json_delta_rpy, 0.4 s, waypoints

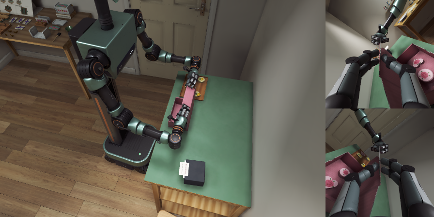R 503 -66 223, -9 100 0, 54 5 84, 3, tips 0 -10 145, 12 10 147, -12 9 146. L 488 109 223, 9 -100 0, -54 -5 -84, 3, tips 0 11 145, 12 -9 147, -12 -8 146. Base. Camera 686 -850 1261, -23 56 -79, 94 34 -3

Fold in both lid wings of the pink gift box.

{"right": {"position": {"x": 13.2, "y": -42.1, "z": -6.7}, "rotation": {"roll": -14.9, "pitch": 12.1, "yaw": -7.9}, "grip": 0.18, "thumb": {"thumb_x": 0.0, "thumb_y": -10.6, "thumb_z": 0.0}, "index": {"index_x": 0.0, "index_y": 9.5, "index_z": 0.0}, "middle": {"middle_x": 0.0, "middle_y": 10.1, "middle_z": 0.0}}, "left": {"position": {"x": 4.5, "y": 45.5, "z": -6.9}, "rotation": {"roll": 12.2, "pitch": 14.6, "yaw": 7.7}, "grip": 0.19, "thumb": {"thumb_x": 0.0, "thumb_y": 9.5, "thumb_z": 0.0}, "index": {"index_x": 0.0, "index_y": -11.1, "index_z": 0.0}, "middle": {"middle_x": 0.0, "middle_y": -11.1, "middle_z": 0.0}}, "base": {"forward": 0.0, "left": -0.2, "turn_left": 0.0}}
